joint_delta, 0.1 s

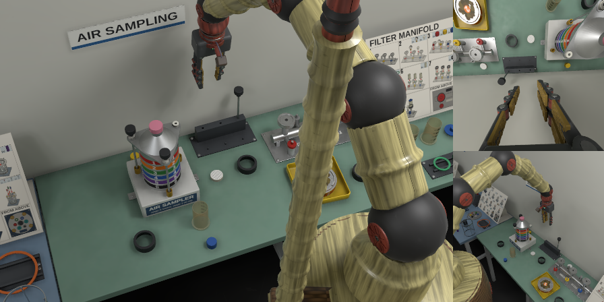R joints -27 44 21 69 -1 36 9, 706 344 302, 16 7 -98, -34 94 1, 42. Torso joints 464. Base. Camera -508 321 1500, 62 -1 -78, -2 -100 1

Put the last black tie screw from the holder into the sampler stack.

R541518497482508500454500 B500500500
